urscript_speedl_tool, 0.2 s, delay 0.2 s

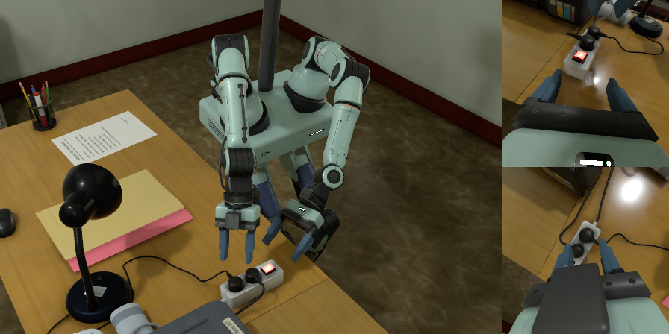R -65 990 999, -6 91 -42, -97 5 25, 50. L 44 1055 1089, -59 47 -66, -75 0 66, 83. Camera 1105, -2 59 81, 100 3 0

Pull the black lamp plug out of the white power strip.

speedl(in_tool([-0.002, -0.002, -0.001, -0.02, 0.00, -0.01]), a=5) # right
rq_move(119) # right
speedl(in_tool([0.000, 0.000, 0.000, 0.00, 0.00, 0.00]), a=5) # left
rq_move(30) # left
